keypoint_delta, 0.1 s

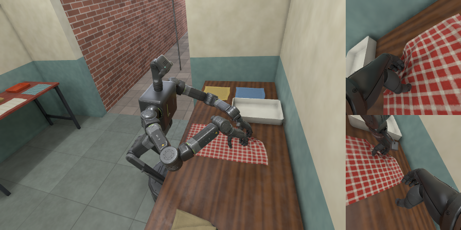R 258 814 779, 3 100 -8, 93 0 37, 54, tips 15 12 125, 21 82 126, 4 82 125, -13 82 122, -27 84 109. L 374 962 992, -13 99 -1, -99 -13 3, 55, tips 15 -12 125, 21 -82 125, 5 -82 126, -13 -82 122, -28 -84 109. Base. Camera 986, -8 58 81, 99 13 0

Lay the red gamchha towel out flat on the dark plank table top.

R500500500496499499504500502t500500500i500500500m500500500r500500500l500500500 L494497500521507499509496507t501493500i500503500m499502499r500506500l500506500 B500500500
